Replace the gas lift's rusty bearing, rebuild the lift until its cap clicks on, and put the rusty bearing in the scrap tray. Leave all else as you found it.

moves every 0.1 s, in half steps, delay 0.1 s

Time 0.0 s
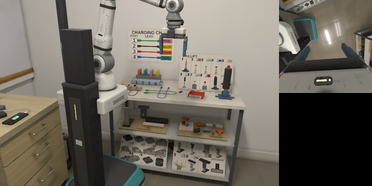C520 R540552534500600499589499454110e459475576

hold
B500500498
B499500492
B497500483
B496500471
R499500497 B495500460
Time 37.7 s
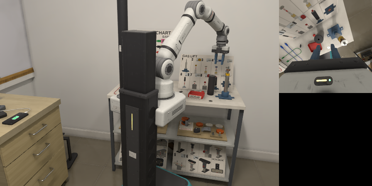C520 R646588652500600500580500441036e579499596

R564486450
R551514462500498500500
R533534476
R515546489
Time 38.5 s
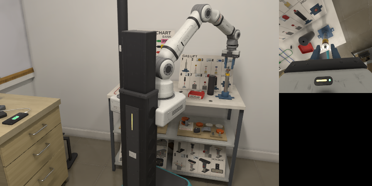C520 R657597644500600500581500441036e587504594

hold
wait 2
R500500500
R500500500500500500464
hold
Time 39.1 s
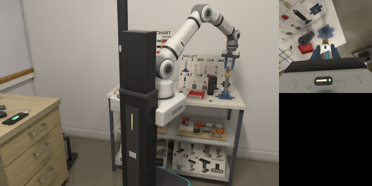C520 R657598644500600500581500441036e587504594

hold
hold
hold
hold
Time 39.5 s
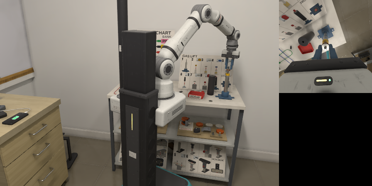C520 R657598644500600500581500441023e587504594

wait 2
R500498500
R500494500
R500488500
R500486500
R500486500
R500486500
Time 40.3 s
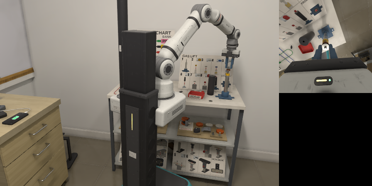C520 R657595644500600500581500441023e587504594

R500486500
R500484500
R500482500
R499476497
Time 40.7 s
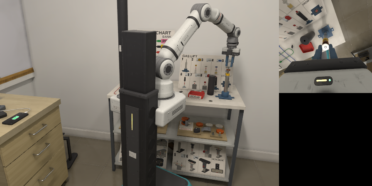C520 R657592644500600500581500441023e586503593

R495468492
R489462485
R475484469
R465516457
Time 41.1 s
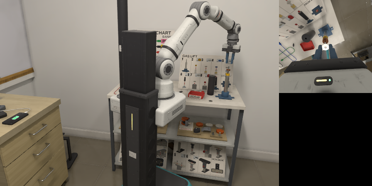C520 R656586641500600500581500441023e582498590

R461548451
R463570451
R468584455
R472590461
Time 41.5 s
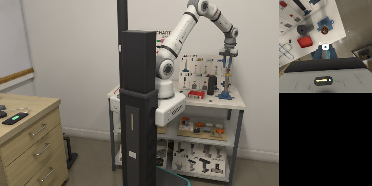C520 R648597631500600500581500441023e580495586

R475594469
R480596475
R484598479
R486600482500502500500
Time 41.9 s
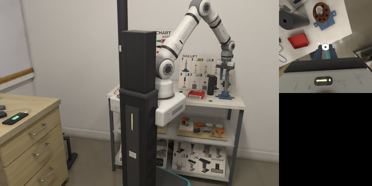C520 R643618625500600500581500442023e585499588

R488600487
R493598491
R496592494
R498582495
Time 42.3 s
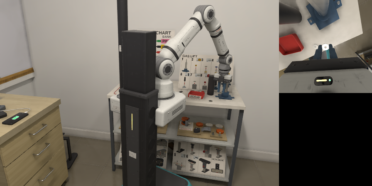C520 R641640622499600500581501441023e594510593

R499556497
R500532500
R500514500
R498508499
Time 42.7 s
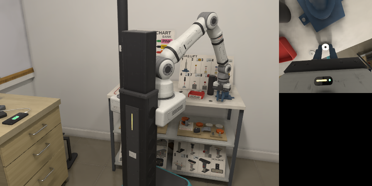C520 R641650622500600500581501441023e597515595

R498506499
hold
R500502500
hold
hold
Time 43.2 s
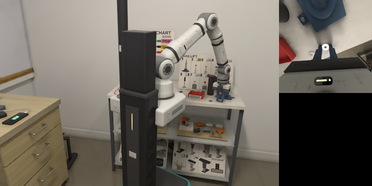C520 R641652622500600500581500441023e598516595

R500502500500500500514
R500502500500500500513
hold
hold
hold
